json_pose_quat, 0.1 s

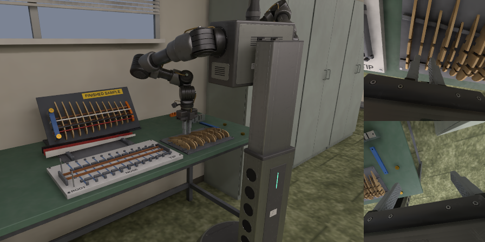R 492 -386 1138, 0 0 -100, 13 -99 0, 110. L 270 203 906, 0 -1 -100, 13 -99 1, 20. Base. Camera -877 934 1383, 82 -50 -29, -52 -85 0
{"right": {"position": [0.492, -0.386, 1.138], "rotation": [0.001, 0.998, 0.065, 0.000], "gripper": 0.110}, "left": {"position": [0.270, 0.203, 0.906], "rotation": [0.003, 0.998, 0.067, 0.002], "gripper": 0.020}, "base": [0.000, 0.000, 0.000]}

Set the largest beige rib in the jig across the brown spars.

{"right": {"position": [0.493, -0.387, 1.138]}, "left": {"position": [0.272, 0.207, 0.901], "rotation": [-0.003, 0.998, 0.067, 0.000]}}
